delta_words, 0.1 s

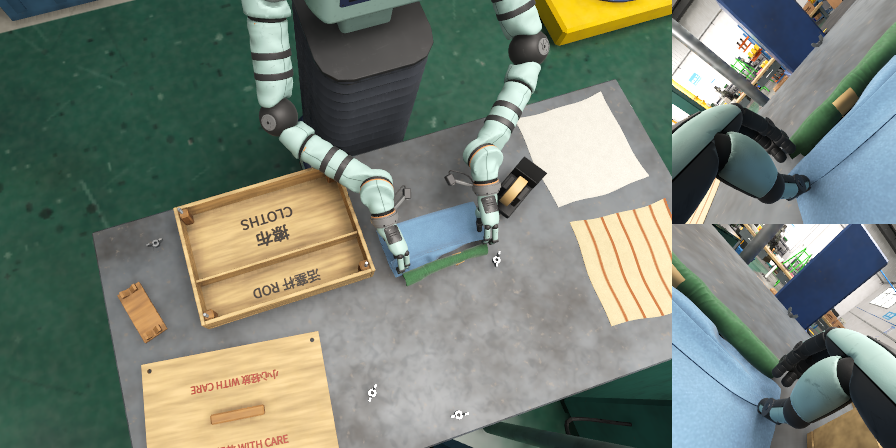R 167 1217 301, 12 94 -32, 32 -34 -88, 24, tips 13 21 104, 18 57 105, 3 58 105. L 381 1217 370, 8 94 -34, -23 35 91, 25, tips 12 -20 105, 18 -58 105, 4 -58 105. Base. Camera 2091, 1 95 31, 100 -1 0

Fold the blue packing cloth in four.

R away 1 tipaway 0t500500500i500499500m500500500 L left 1 away 1 tipaway 1 open 1t500500500i500500500m500500500 B500500500
